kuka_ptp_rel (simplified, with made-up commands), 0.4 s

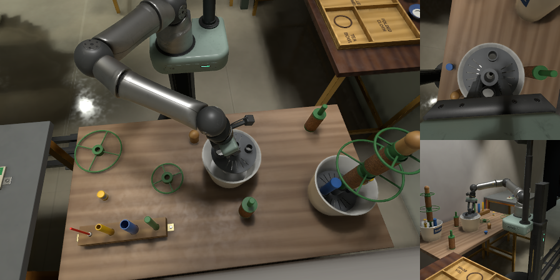R joints 39 77 85 102 117 -68 -47, 536 171 209, -9 35 -93, 97 25 0, 34. Torso joints 595. Camera 891 48 980, -45 6 -89, 10 99 1

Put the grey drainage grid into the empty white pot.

PTP_REL {A1 0.05, A2 3.30, A3 -3.93, A4 -0.07, A5 -2.80, A6 3.15, A7 -1.43}
GRIP(0.0)
